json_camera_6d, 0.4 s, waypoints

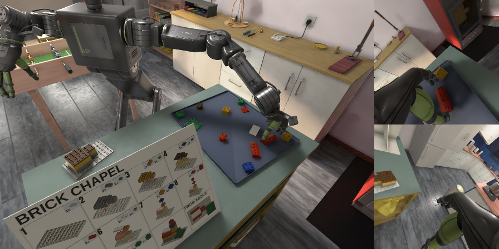R -597 -142 727, -1 73 69, -22 67 -71, 96, tips 15 -12 123, 21 106 124, 4 106 125, -13 107 122, -28 104 102. L 347 39 811, -5 75 66, -86 30 -41, 74, tips 15 -2 124, 23 -91 126, 6 -91 125, -10 -40 66, -22 -39 60. Base. Camera 626, 1 -73 -69
{"right": {"position": [-0.597, -0.142, 0.727], "rotation": [0.975, 0.158, -0.156, -0.222, 0.669, -0.709], "gripper": 0.096, "thumb": [0.015, -0.012, 0.123], "index": [0.021, 0.106, 0.124], "middle": [0.004, 0.106, 0.125], "ring": [-0.013, 0.107, 0.122], "little": [-0.028, 0.104, 0.102]}, "left": {"position": [0.347, 0.039, 0.811], "rotation": [0.506, 0.589, -0.631, -0.861, 0.303, -0.408], "gripper": 0.074, "thumb": [0.015, -0.002, 0.124], "index": [0.023, -0.091, 0.126], "middle": [0.006, -0.091, 0.125], "ring": [-0.010, -0.040, 0.066], "little": [-0.022, -0.039, 0.060]}, "base": [0.000, 0.000, 0.000]}

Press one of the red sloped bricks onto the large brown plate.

{"right": {"position": [-0.597, -0.142, 0.727], "rotation": [0.975, 0.158, -0.156, -0.222, 0.669, -0.709], "gripper": 0.096, "thumb": [0.015, -0.012, 0.123], "index": [0.021, 0.106, 0.124], "middle": [0.004, 0.106, 0.125], "ring": [-0.013, 0.107, 0.122], "little": [-0.028, 0.104, 0.102]}, "left": {"position": [0.341, 0.050, 0.826], "rotation": [0.506, 0.588, -0.631, -0.861, 0.303, -0.408], "gripper": 0.069, "thumb": [0.015, -0.007, 0.124], "index": [0.023, -0.087, 0.126], "middle": [0.006, -0.086, 0.125], "ring": [-0.010, -0.040, 0.066], "little": [-0.021, -0.039, 0.060]}, "base": [0.000, 0.000, 0.000]}
